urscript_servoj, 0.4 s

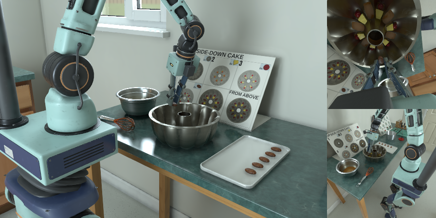R joints 14 18 -3 120 29 46 68, 443 -19 128, 9 33 -94, -96 26 0, 18. Torso joints 379. Base. Camera -386 -697 473, 71 62 -34, 66 -75 0
servoj([0.2391, 0.3074, -0.0441, 2.0964, 0.5088, 0.8063, 1.1865])
rq_move(221)
set_torso([0.379])
set_base([0.000, 0.000, 0.0000])

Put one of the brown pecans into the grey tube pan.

servoj([0.2534, 0.3511, -0.0345, 2.1191, 0.5398, 0.7495, 1.1368])
rq_move(225)
set_base([0.000, 0.000, 0.0004])
